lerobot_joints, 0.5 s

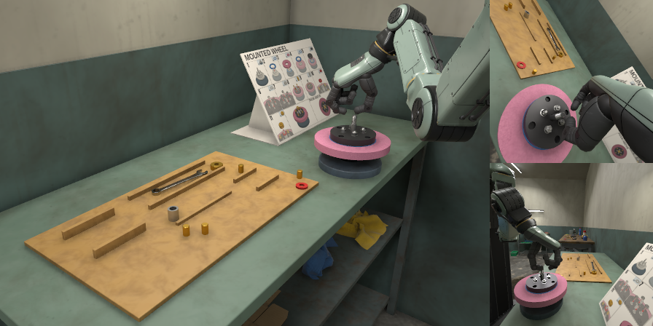R joints 38 37 81 32 -102 -73, 636 -303 143, 6 -16 -99, 72 69 -7, 6, tips 22 38 129, 24 75 130, 8 52 89, -13 48 80. Torso joints 693. Base. Camera -116 556 493, 75 -52 -41, -57 -83 0
{"j1.pos": 37.9, "j2.pos": 36.6, "j3.pos": 81.3, "j4.pos": 32.0, "j5.pos": -102.0, "j6.pos": -73.4, "grip.pos": 5, "thumb_x.pos": 22.1, "thumb_y.pos": 38.2, "thumb_z.pos": 128.6, "index_x.pos": 23.8, "index_y.pos": 75.0, "index_z.pos": 130.4, "middle_x.pos": 7.7, "middle_y.pos": 52.1, "middle_z.pos": 89.1, "ring_x.pos": -13.1, "ring_y.pos": 48.4, "ring_z.pos": 79.5, "t1.pos": 693.4, "forward.pos": 0.0, "left.pos": 0.0, "turn_left.pos": 0.0}

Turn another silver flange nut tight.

{"j1.pos": 38.3, "j2.pos": 46.4, "j3.pos": 61.8, "j4.pos": 34.9, "j5.pos": -108.7, "j6.pos": -90.9, "grip.pos": 5, "thumb_x.pos": 22.2, "thumb_y.pos": 38.2, "thumb_z.pos": 128.6, "index_x.pos": 23.8, "index_y.pos": 74.4, "index_z.pos": 131.0, "middle_x.pos": 7.4, "middle_y.pos": 52.4, "middle_z.pos": 88.6, "ring_x.pos": -13.1, "ring_y.pos": 48.4, "ring_z.pos": 79.2, "t1.pos": 693.4, "forward.pos": 0.0, "left.pos": 0.0, "turn_left.pos": 0.0}
